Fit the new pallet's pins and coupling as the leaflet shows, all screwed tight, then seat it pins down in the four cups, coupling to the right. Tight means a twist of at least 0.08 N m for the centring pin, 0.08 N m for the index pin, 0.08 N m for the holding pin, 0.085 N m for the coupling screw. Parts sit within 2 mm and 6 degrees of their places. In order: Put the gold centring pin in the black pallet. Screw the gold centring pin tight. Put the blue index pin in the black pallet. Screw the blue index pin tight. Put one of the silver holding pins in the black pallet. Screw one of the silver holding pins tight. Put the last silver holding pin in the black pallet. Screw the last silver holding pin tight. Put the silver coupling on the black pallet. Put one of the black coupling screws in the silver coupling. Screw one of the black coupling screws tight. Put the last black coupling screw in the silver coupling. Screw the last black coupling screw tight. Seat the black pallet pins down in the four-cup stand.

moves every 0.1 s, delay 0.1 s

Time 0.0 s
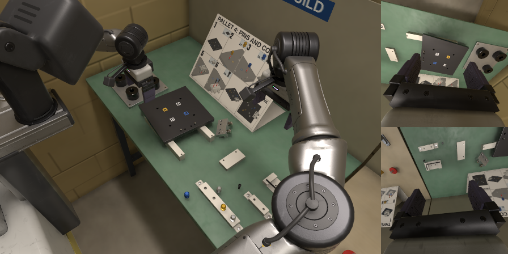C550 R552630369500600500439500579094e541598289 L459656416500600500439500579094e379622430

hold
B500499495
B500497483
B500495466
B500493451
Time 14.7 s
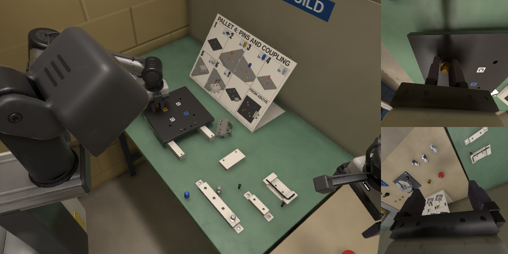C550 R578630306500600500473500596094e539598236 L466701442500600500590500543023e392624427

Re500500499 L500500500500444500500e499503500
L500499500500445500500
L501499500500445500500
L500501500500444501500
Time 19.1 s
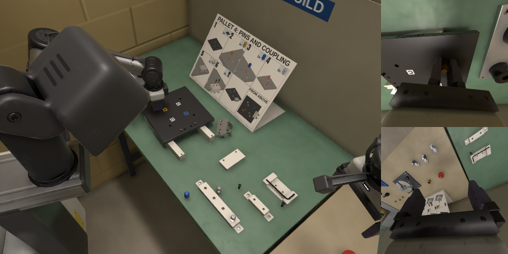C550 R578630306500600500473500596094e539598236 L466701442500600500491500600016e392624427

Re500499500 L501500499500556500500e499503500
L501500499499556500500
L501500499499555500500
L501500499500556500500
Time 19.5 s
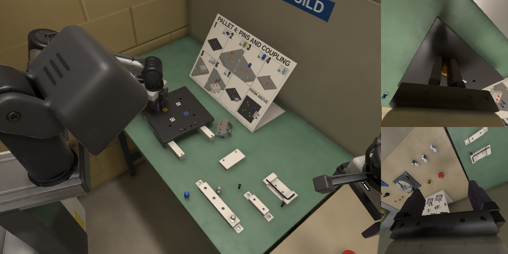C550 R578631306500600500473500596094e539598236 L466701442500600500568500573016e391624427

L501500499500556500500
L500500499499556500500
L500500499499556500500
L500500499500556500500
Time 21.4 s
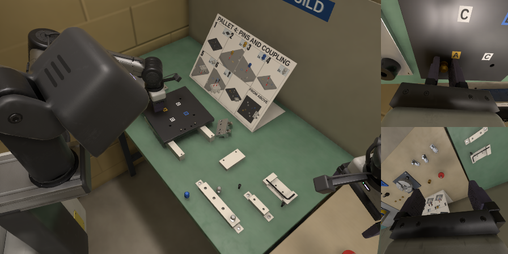C550 R578630306500600500473500596094e539598236 L466701441500600500541500409023e391624427

L499500500500476500500
L500500500500456500500
L500500500500447500500
L500500500500445500500
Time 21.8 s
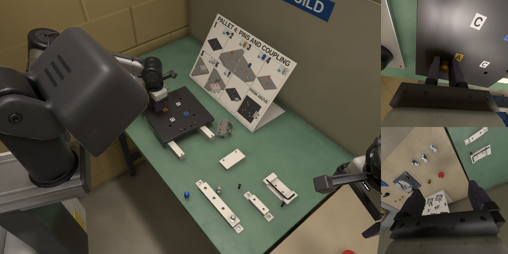C550 R578630306500600500473500596094e539598236 L466701442500600500570500428023e391624427

L500500500500444500500
L500500500500444500500
L500500500500444500500
Re500500499 L500500500500444500500e499503500
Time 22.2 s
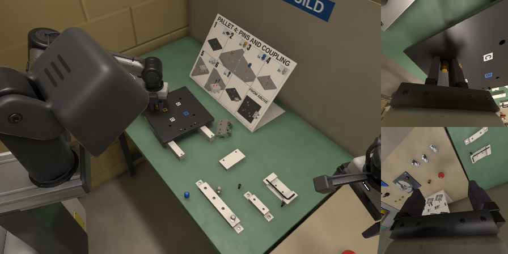C550 R578630306500600500473500596094e539598236 L466701442500600500599500514023e392624427

L500500500500445500500
L501499500500445500500
L500500500499444500500
L500500500500444500500
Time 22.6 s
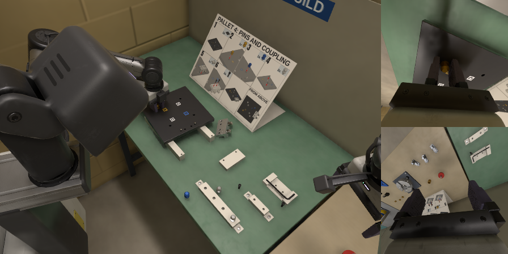C550 R578630306500600500473500596094e539598236 L466701442500600500565500576023e391624427

L500500500500444500500
L500500500500445500500
L500500500500445500500
L500500500500445500500
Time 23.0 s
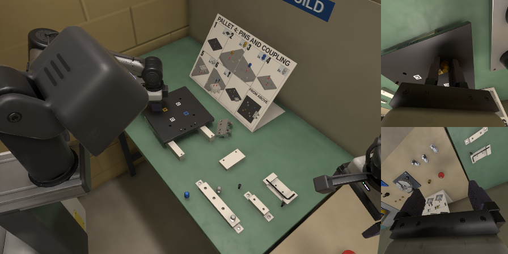C550 R578630306500600500473500596094e539598236 L466701442500600500477500597023e392624427

L500500500500444500500
Re500499500 L500500500500444500500e499503500
L500500500500444500500
L501499500500444500500
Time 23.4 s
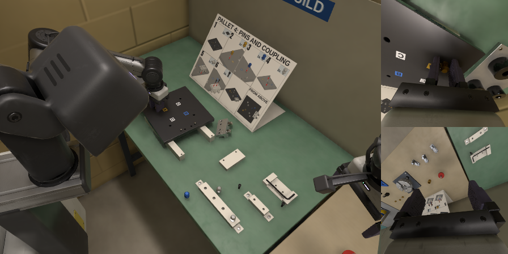C550 R578630306500600500473500596094e539598236 L466701442500600500412500548023e391625427

L500500500500445500500
L500500500500445500500
L499500500500444500500
L500500500500444500500
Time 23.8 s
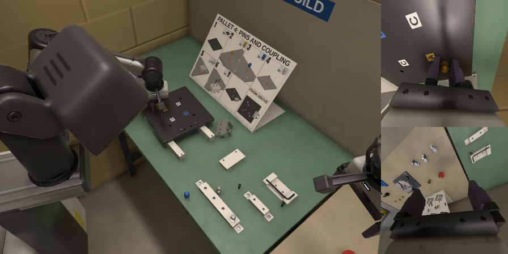C550 R578630306500600500473500596094e539598236 L466701442500600500405500467023e391624427

L500500500500444500500
L500500500500448500500
L500499500500468500500
L500500500500489500500
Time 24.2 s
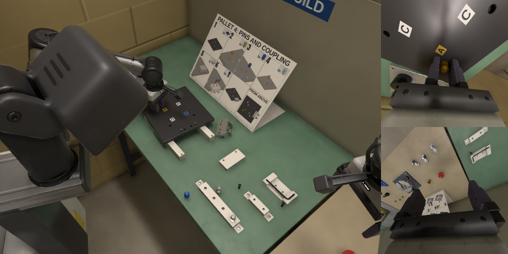C550 R578630306500600500473500596094e539598236 L466701442500600500450500413023e392624427

L500500500
L500500500500500500477
hold
hold
hold
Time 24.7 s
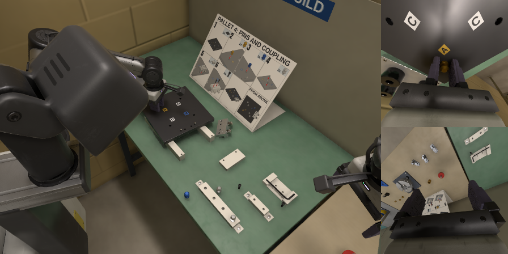C550 R578630306500600500473500596094e539598236 L466701442500600500459500409023e392624427

hold
hold
L500500499500504500500
L500500499500523500500
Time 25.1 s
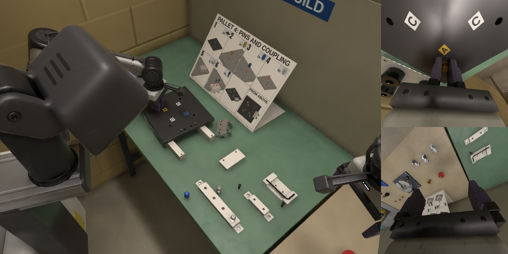C550 R578630306500600500473500596094e539598236 L466701442500600500457500410016e392624427

L500500499500544500500
L500500500500554500500e499502500
L500500500500555500500
L500500500500555500500
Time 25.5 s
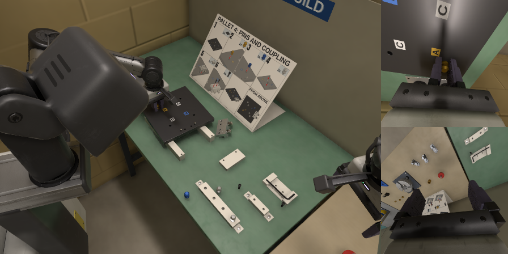C550 R578631306500600500473500596094e539598236 L466701442500600500412500452015e391624427

L500500500500556500500
L500500500500556500500
L500500500500556500500
L500500500500555500500
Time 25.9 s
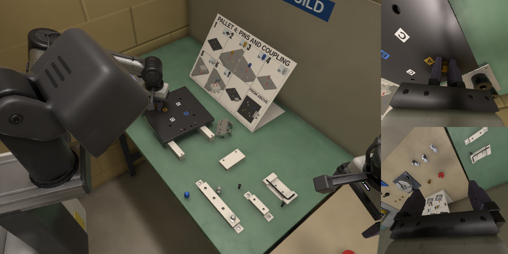C550 R578630306500600500473500596094e539598236 L466701442500600500410500543015e391624427

L500500500500556500500
L500500500500556500500
Re501500500 L500500499500556500500e499504500
L501500499500555500500
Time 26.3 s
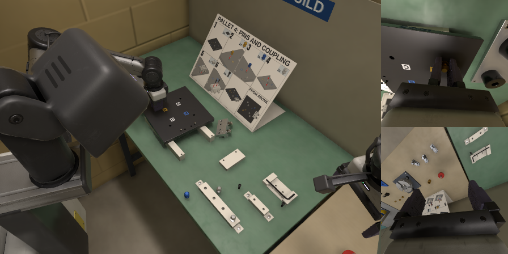C550 R579630306500600500473500596094e539599236 L466701442500600500471500596015e391624427

L501500499500556500500
L500500499500556500500
L500500499500555500500
L500500499500555500500
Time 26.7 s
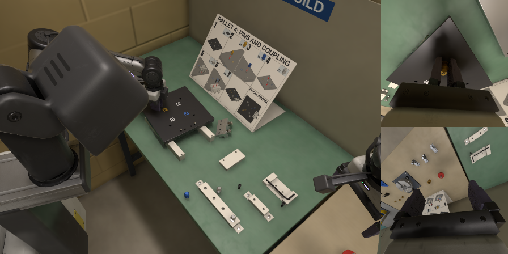C550 R578630306500600500473500596094e539599236 L466701442500600500551500586015e391624427

L501500499500556500500
L501500499500556500500
L500500499500556500500
L500500499500556500500
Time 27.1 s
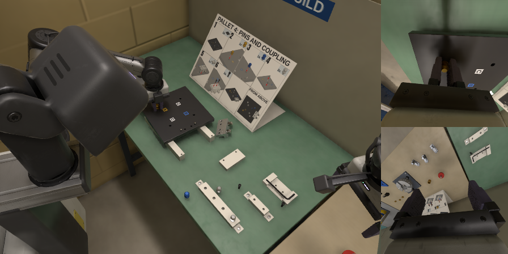C550 R578630306500600500473500596094e539599236 L466701442500600500595500530015e391624427

L500500499500556500500
L500501499500556500500
L500501499500555500500
Re500500500 L500501499500556500500e499503500
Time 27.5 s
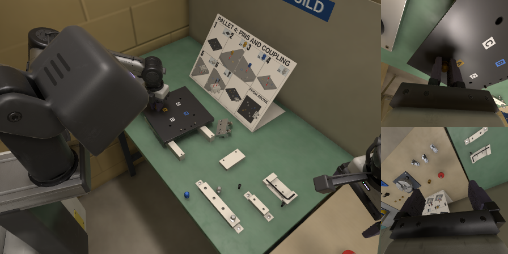C550 R578630306500600500473500596094e539598236 L466701442500600500580500441015e392624427

L500501499500552500500
L500500499500533500500
hold
hold
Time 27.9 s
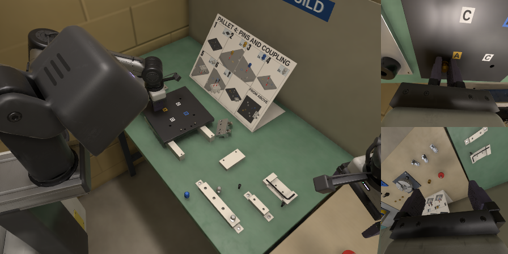C550 R578630306500600500473500596094e539599236 L466701442500600500542500409015e391624427

hold
L500500499500500500510
L500500499500500500508
hold
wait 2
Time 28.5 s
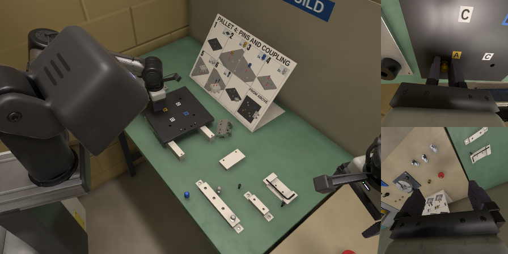C550 R578630306500600500473500596094e539598236 L466701441500600500541500409025e391624427

hold
L500500501500487500500
L500500500500465500500
L500500500500450500500
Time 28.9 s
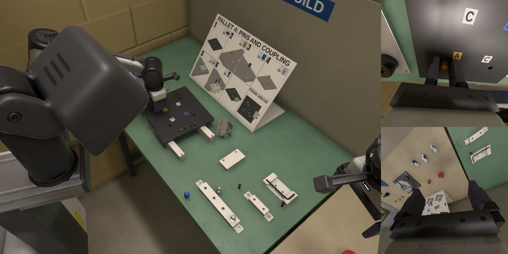C550 R578630306500600500473500596094e539598236 L466701442500600500562500422023e391624427

L500500500500445500500
L500500500500444500500
L500500500500444500500
L500500500500445500500
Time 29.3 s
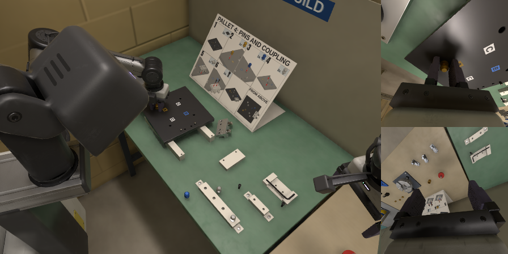C550 R578630306500600500473500596094e539598236 L466701442500600500600500493023e392624427

L500500500500445500500
L500500500500444500500
Re500499500 L500500500500444500500e499503500
L500500500500444500500
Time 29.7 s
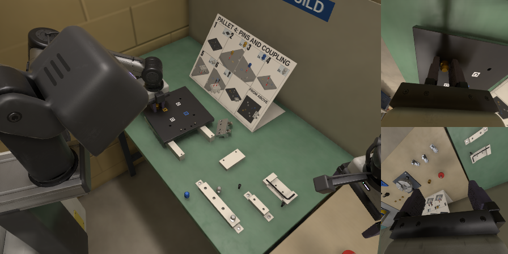C550 R578630306500600500473500596094e539598236 L466701442500600500572500569023e391624427

L500499500500444500500
L499500500500444500500
L500500500500445500500
L500500500500445500500
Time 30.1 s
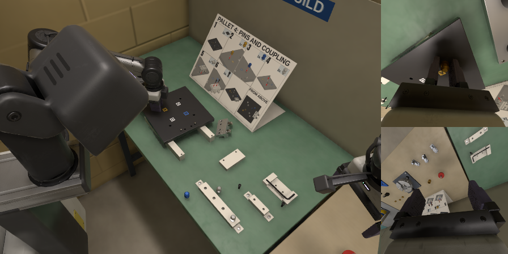C550 R578630306500600500473500596094e539598236 L466701442500600500497500600023e391624427

L500500500500444500500
L500500500500444500500
L500500500499444500500
L500500500500445500500
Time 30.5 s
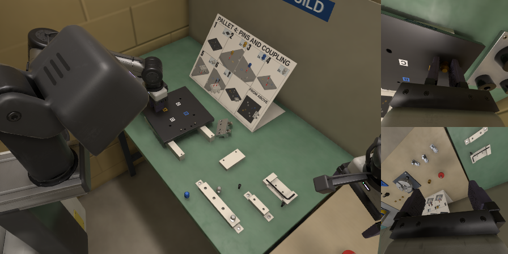C550 R578630306500600500473500596094e539598236 L466701442500600500431500573023e391624427

L500500500500445500500e499503500
Re499498500 L500500500500444500500
L500499500500444500500
L501499500500444500500
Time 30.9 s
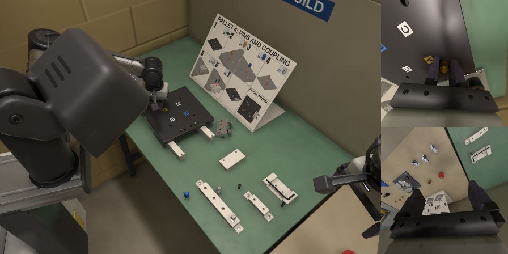C550 R578630306500600500473500596094e539598236 L466701442500600500401500487023e391624427

L501500500500445500500
Re500499500 L500500500500445500500e498503500
L499500500500444500500
L500500500500456500500
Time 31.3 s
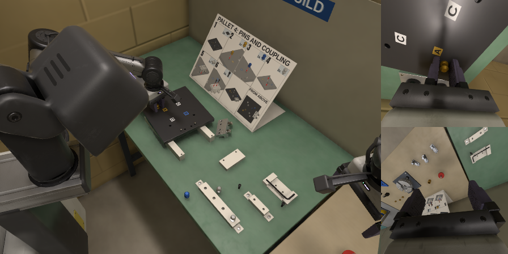C550 R578630306500600500473500596094e539597236 L466701442500600500443500418023e391625427

L500500500500479500500
hold
hold
L500500500500500500477
hold
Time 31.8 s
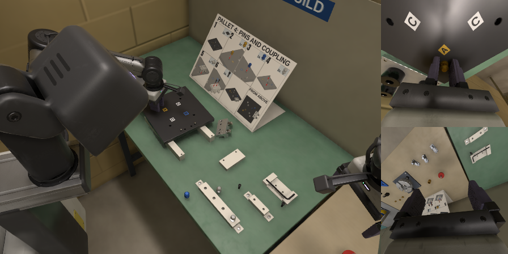C550 R578630306500600500473500596094e539597236 L466701442500600500459500409023e391625427

hold
hold
hold
hold
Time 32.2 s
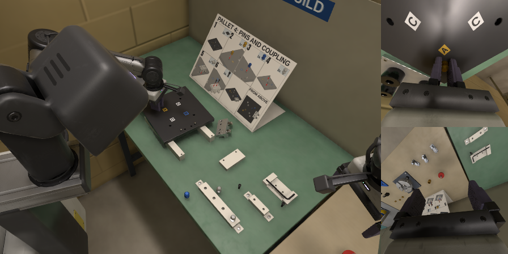C550 R578630306500600500473500596094e539597236 L466701442500600500459500409015e391625427

L500501500500513500500
L500501500500535500500
L500501500500550500500
L500501500500555500500
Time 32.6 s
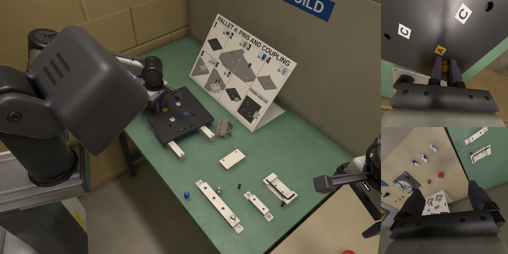C550 R578630306500600500473500596094e539597236 L466701442500600500424500435015e391624427

L500501500500556500500
L500501500500556500500
L500501500500556500500
L500501500500556500500
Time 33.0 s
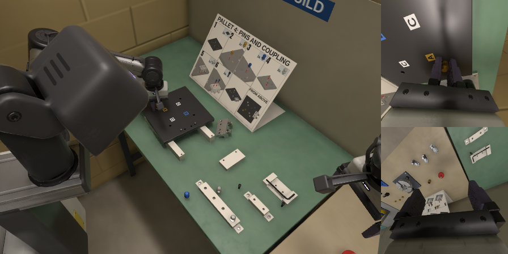C550 R578630306500600500473500596094e539597236 L466701442500600500400500502015e391624427

L500501500500556500500
L501501500500556500500e499503500
L501501500500556500500
L501501500500557500500
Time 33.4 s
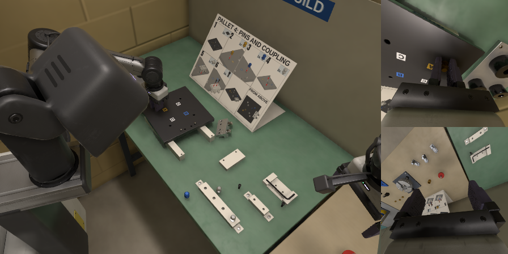C550 R578631306500600500473500596094e539598236 L466701442500600500434500575015e391624427

L501501500500556500500
L501501500499556500500
L501501499499556500500
L501501499500556500500
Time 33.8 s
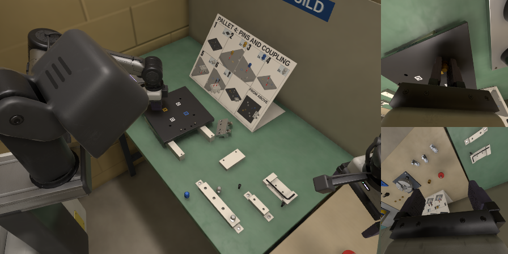C550 R578630306500600500473500596094e539598236 L466701442500600500523500597015e391624427

L501501499500555500500
L501501499499556500500
L501501499499556500500
L501501499500556500500
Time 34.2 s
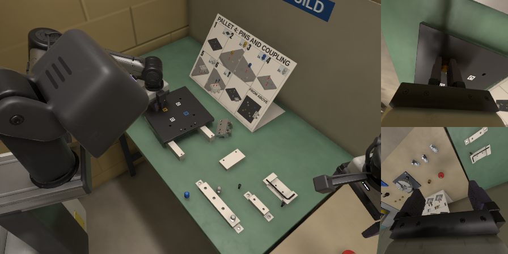C550 R578630306500600500473500596094e539598236 L466701442500600500587500549015e392624427

L501501499500556500500
Re501500500 L500501499499555500500e499503500
L500501499499556500500
L500501499500556500500
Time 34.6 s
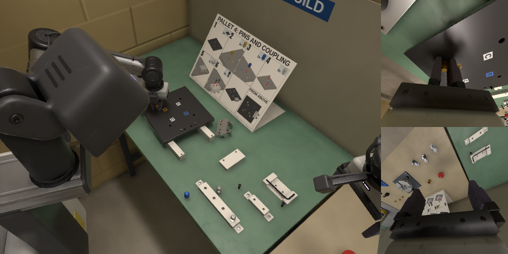C550 R579630306500600500473500596094e539598236 L466701442500600500595500468015e391624427

L500501499500556500500
L500501499500555500500
L500501499500543500500
L500501499500521500500
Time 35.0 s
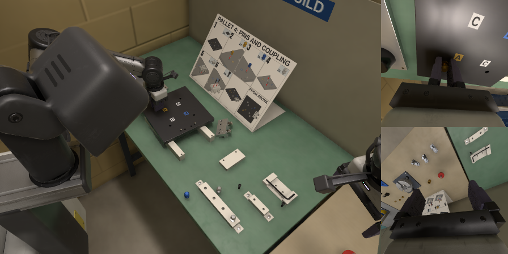C550 R579630306500600500473500596094e539598236 L466701442500600500546500411015e392624427

hold
hold
L500501499500500500510
L500501499500500500508
hold
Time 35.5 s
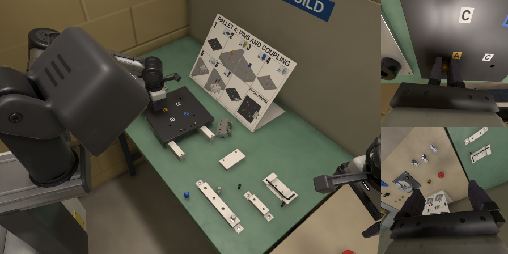C550 R578630306500600500473500596094e539598236 L466701442500600500542500409017e392624427

hold
L500500500500496500500
L500499501500477500500
L500499500500456500500
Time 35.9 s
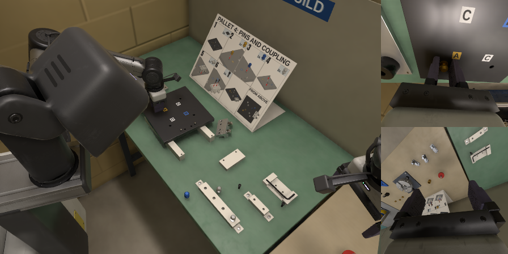C550 R578630306500600500473500596094e539598236 L466701442500600500554500416023e392624427

L500500500500446500500
L500500500500445500500
L500500500500445500500
Re500500499 L500500500500444500500e498503500
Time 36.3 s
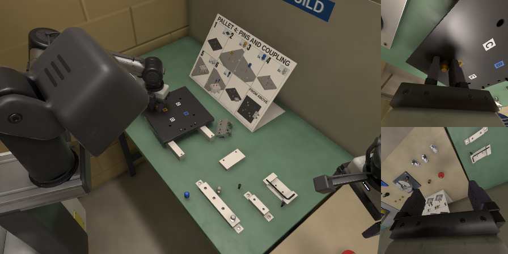C550 R578630306500600500473500596094e539598236 L466701442500600500596500472023e392624427

L500500500500444500500
L500499500500444500500
L499500500500445500500
L500500500500445500500
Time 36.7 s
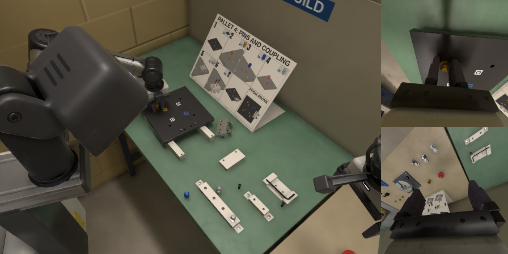C550 R578630306500600500473500596094e539598236 L466701442500600500579500561023e391624427

L500500500500444500500
L500500500500444500500
L500500500500444500500
L500500500500444500500
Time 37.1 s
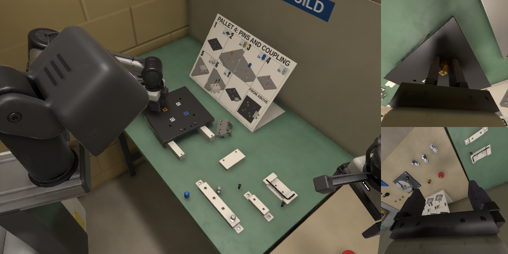C550 R578630306500600500473500596094e539598236 L466701442500600500518500598023e391624427

L500500500500445500500
L500500500500445500500
Re500499500 L500500500500444500500e499503500
L500500500500444500500
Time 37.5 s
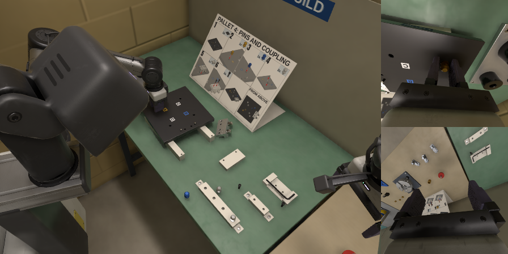C550 R578630306500600500473500596094e539598236 L466701442500600500439500579023e392624427

L501499500500445500500
L500500500500445500500
L500500500500444500500
L500500500500444500500
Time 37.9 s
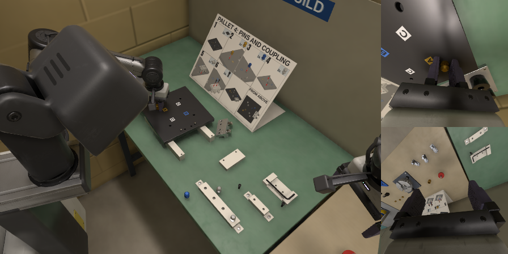C550 R578630306500600500473500596094e539598236 L466701442500600500400500498023e391624427

L500500500500445500500
L500500500500445500500
L500500500500444500500
L500500500500448500500
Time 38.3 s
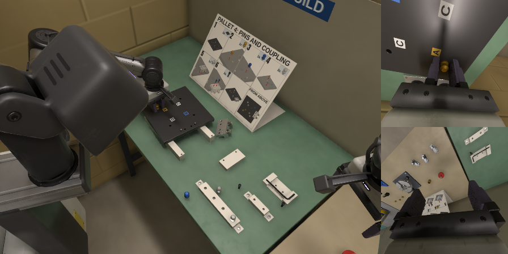C550 R578630306500600500473500596094e539598236 L466701442500600500434500425023e392624427

L500500500500467500500
hold
hold
L500500500500500500477
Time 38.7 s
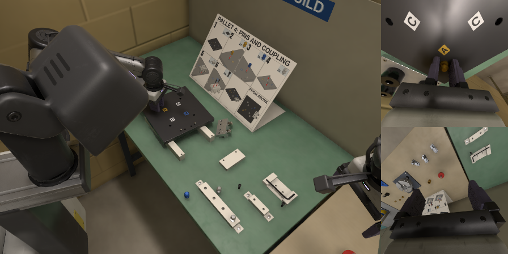C550 R578630306500600500473500596094e539598236 L466701442500600500459500409023e392624427

hold
hold
hold
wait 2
L500500500500504500500
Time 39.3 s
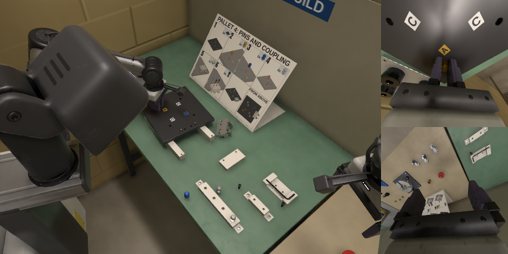C550 R578630306500600500473500596094e539598236 L466701442500600500459500409015e392624427

L500500500500523500500e498502500
L500500500500544500500
L500500500500554500500
L500500500500556500500
